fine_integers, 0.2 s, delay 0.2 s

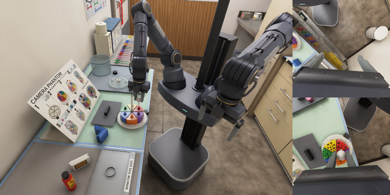R 394 -116 142, 0 0 -100, -49 87 0, 30. L 397 324 307, 0 0 -100, 0 100 0, 110. Base. Camera 854 459 758, -52 -58 -63, -76 64 4
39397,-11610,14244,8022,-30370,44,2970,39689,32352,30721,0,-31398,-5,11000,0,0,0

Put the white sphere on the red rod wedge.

39334,-11744,13549,7996,-30392,64,0,39699,32368,30709,-1,-31407,-10,11000,-3,-2,0
